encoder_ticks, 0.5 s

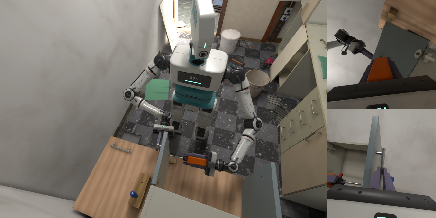R joints 55 37 -95 113 -56 -76 -73, 568 -85 259, 95 16 26, 16 -99 1, 11. L joints 44 36 -48 66 -33 64 113, 558 73 198, 12 -99 1, 86 10 -50, 42. Torso joints 395. Base. Camera 877 104 1187, -51 -23 -83, -32 94 -6
2671,2467,963,3328,1409,1183,1214,11,2545,2452,1498,2798,1670,2782,3334,42,395,0,0,2048

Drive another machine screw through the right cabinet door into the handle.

2670,2469,964,3329,1410,1185,1214,0,2548,2448,1495,2795,1668,2783,3335,32,396,0,0,2048
